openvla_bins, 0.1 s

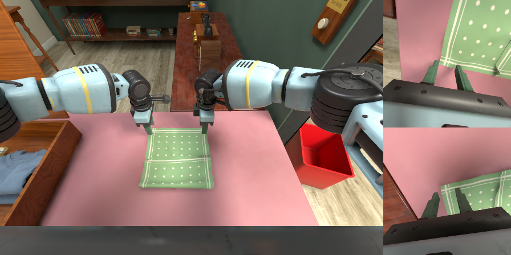R 50 -5 638, -1 62 79, 2 79 -62, 38. L -168 -1 637, 1 61 79, 3 79 -61, 38. Base. Head 0 52. Camera 535, 0 -62 -79

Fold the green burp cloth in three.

128 130 131 128 127 127 88 128 130 132 128 128 128 89 128 128 128 128 128
